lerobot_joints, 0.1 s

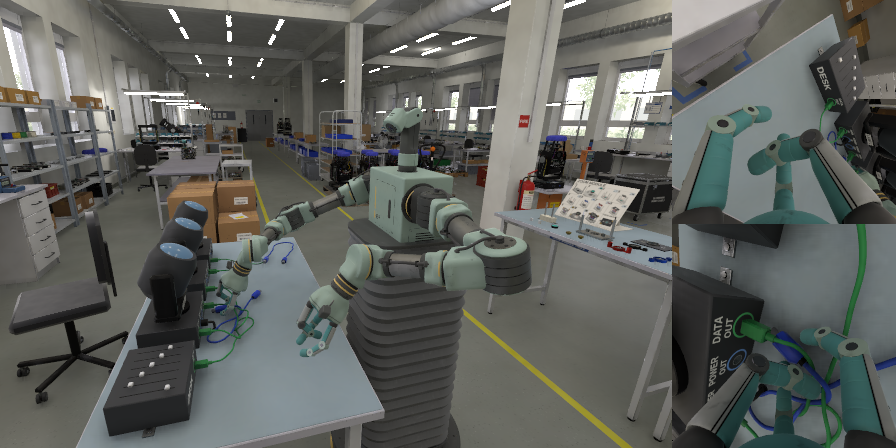R joints 67 14 -82 72 65 -90 -77, 663 -87 878, 48 -11 -87, -84 21 -50, 43, tips 0 29 102, 26 15 146, -26 15 146. L joints 89 82 -103 132 63 -68 -97, 473 383 1019, 65 0 -76, 76 0 65, 36, tips 0 -28 102, 22 -12 147, -21 -13 147. Torso joints 438. Base. Camera 588 1050 1505, -27 -92 -29, -96 28 1
{"right_j1.pos": 66.6, "right_j2.pos": 14.5, "right_j3.pos": -82.4, "right_j4.pos": 72.4, "right_j5.pos": 65.4, "right_j6.pos": -90.1, "right_j7.pos": -77.1, "right_grip.pos": 30, "right_thumb_x.pos": 0.0, "right_thumb_y.pos": 28.6, "right_thumb_z.pos": 102.3, "right_index_x.pos": 25.7, "right_index_y.pos": 14.8, "right_index_z.pos": 146.2, "right_middle_x.pos": -26.4, "right_middle_y.pos": 15.1, "right_middle_z.pos": 146.5, "left_j1.pos": 89.3, "left_j2.pos": 81.8, "left_j3.pos": -103.0, "left_j4.pos": 131.9, "left_j5.pos": 62.6, "left_j6.pos": -67.8, "left_j7.pos": -96.6, "left_grip.pos": 25, "left_thumb_x.pos": 0.0, "left_thumb_y.pos": -28.0, "left_thumb_z.pos": 102.3, "left_index_x.pos": 21.6, "left_index_y.pos": -12.3, "left_index_z.pos": 147.0, "left_middle_x.pos": -21.3, "left_middle_y.pos": -12.5, "left_middle_z.pos": 146.7, "t1.pos": 437.7, "forward.pos": 0.0, "left.pos": 0.0, "turn_left.pos": 0.0}

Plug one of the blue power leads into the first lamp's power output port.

{"right_j1.pos": 66.6, "right_j2.pos": 14.5, "right_j3.pos": -82.4, "right_j4.pos": 72.4, "right_j5.pos": 65.4, "right_j6.pos": -90.1, "right_j7.pos": -77.2, "right_grip.pos": 20, "right_thumb_x.pos": 0.0, "right_thumb_y.pos": 28.4, "right_thumb_z.pos": 101.5, "right_index_x.pos": 14.8, "right_index_y.pos": 8.8, "right_index_z.pos": 148.2, "right_middle_x.pos": -15.4, "right_middle_y.pos": 9.1, "right_middle_z.pos": 148.5, "left_j1.pos": 89.3, "left_j2.pos": 81.8, "left_j3.pos": -103.0, "left_j4.pos": 131.9, "left_j5.pos": 62.6, "left_j6.pos": -67.8, "left_j7.pos": -96.6, "left_grip.pos": 25, "left_thumb_x.pos": 0.0, "left_thumb_y.pos": -28.8, "left_thumb_z.pos": 101.8, "left_index_x.pos": 21.4, "left_index_y.pos": -12.6, "left_index_z.pos": 147.0, "left_middle_x.pos": -21.5, "left_middle_y.pos": -13.3, "left_middle_z.pos": 146.9, "t1.pos": 437.6, "forward.pos": 0.1, "left.pos": -0.2, "turn_left.pos": 0.0}
